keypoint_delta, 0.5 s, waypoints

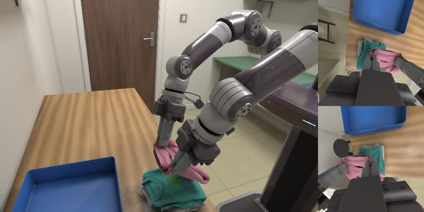R 29 351 459, -17 93 -34, -39 25 88, 7. L 67 353 361, -36 92 13, -31 -25 92, 6. Base. Camera 1326, 2 45 89, 100 -5 0

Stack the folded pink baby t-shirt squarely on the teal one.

R499546502502502505506500497 L500546502504502497501500505
